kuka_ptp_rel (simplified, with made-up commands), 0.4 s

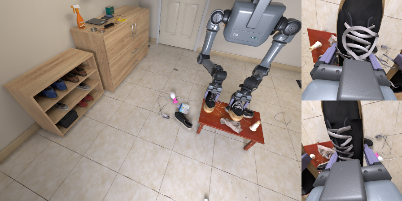R joints 7 2 -26 101 11 -100 15, 463 -102 607, 14 0 -99, 0 -100 0, 70. L joints 6 -1 -19 100 -11 -99 30, 464 98 606, 14 0 -99, 0 -100 0, 87. Torso joints 230. Base. Camera 1402 -262 1405, -65 -25 -72, -38 92 3

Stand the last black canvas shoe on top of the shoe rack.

R: PTP_REL {A1 0.04, A2 -0.14, A3 0.25, A4 -0.12, A5 -0.59, A6 0.04, A7 0.32}
R: GRIP(61.0)
L: PTP_REL {A1 -0.10, A2 0.00, A3 0.15, A4 0.10, A5 -0.21, A6 0.00, A7 0.06}
L: GRIP(47.5)
SET_torso({t1 35.9})
